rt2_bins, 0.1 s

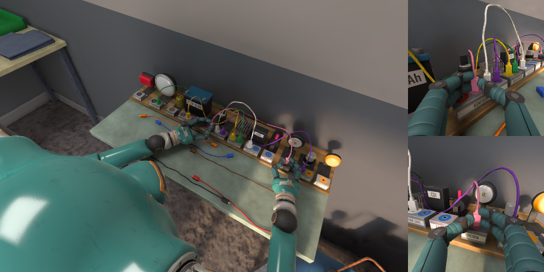R 565 -297 56, 97 23 -6, 23 -96 13, 6, tips 0 -11 144, 12 12 146, -12 13 147. L 570 38 57, 83 -56 1, -55 -82 -15, 5, tips 0 10 143, 12 -11 146, -12 -13 146. Base. Camera 12 -221 729, 57 29 -77, 50 -86 5

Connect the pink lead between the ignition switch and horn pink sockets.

0 128 128 128 128 128 128 255 128 128 128 128 128 128 128 128 128 127 129 129 127 126 128 255 128 128 128 128 128 128 128 128 128 128 128 128
